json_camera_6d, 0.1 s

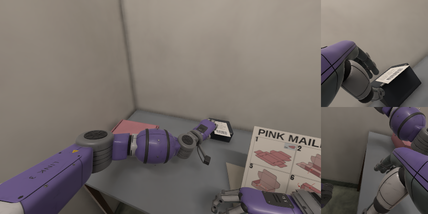R 193 300 256, -29 91 30, -83 -40 39, 96, tips 15 -12 123, 21 101 126, 4 107 125, -13 107 122. L 255 127 540, 53 34 78, -52 85 -2, 30, tips 15 -25 124, 21 -69 125, 4 -70 125, -12 -70 122. Base. Head 9 31. Camera 493, 0 -85 -52
{"right": {"position": [0.193, 0.300, 0.256], "rotation": [-0.473, 0.133, -0.871, -0.830, -0.398, 0.390], "gripper": 0.096, "thumb": [0.015, -0.012, 0.123], "index": [0.021, 0.101, 0.126], "middle": [0.004, 0.107, 0.125], "ring": [-0.013, 0.107, 0.122]}, "left": {"position": [0.255, 0.127, 0.540], "rotation": [0.673, 0.393, -0.627, -0.518, 0.855, -0.020], "gripper": 0.030, "thumb": [0.015, -0.025, 0.124], "index": [0.021, -0.069, 0.125], "middle": [0.004, -0.070, 0.125], "ring": [-0.012, -0.070, 0.122]}, "base": [0.000, 0.000, 0.000], "head": [0.151, 0.549]}

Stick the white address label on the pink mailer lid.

{"right": {"position": [0.193, 0.300, 0.256], "rotation": [-0.473, 0.133, -0.871, -0.830, -0.399, 0.390], "gripper": 0.096, "thumb": [0.015, -0.012, 0.124], "index": [0.021, 0.105, 0.125], "middle": [0.004, 0.107, 0.125], "ring": [-0.013, 0.107, 0.122]}, "left": {"position": [0.277, 0.135, 0.538], "rotation": [0.699, 0.379, -0.607, -0.409, 0.908, 0.096], "gripper": 0.029, "thumb": [0.015, -0.025, 0.124], "index": [0.021, -0.069, 0.125], "middle": [0.004, -0.069, 0.126], "ring": [-0.013, -0.070, 0.122]}, "base": [0.000, 0.000, 0.000], "head": [0.154, 0.549]}
